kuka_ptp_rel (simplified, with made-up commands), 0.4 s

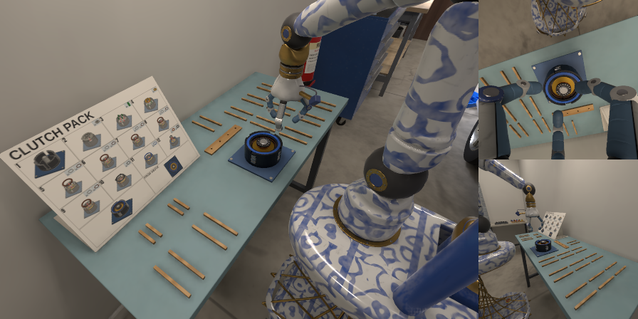R joints 28 -2 9 125 1 57 -62, 363 -100 174, 1 0 -100, 73 68 1, 56, tips 0 -36 137, 31 18 138, -32 18 137. Torso joints 521. Base. Camera 117 472 604, 42 -59 -69, -82 -58 0

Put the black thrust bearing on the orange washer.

PTP_REL {A1 0.57, A2 -4.81, A3 -1.28, A4 1.97, A5 0.65, A6 2.83, A7 -2.19}
GRIP(56.5)
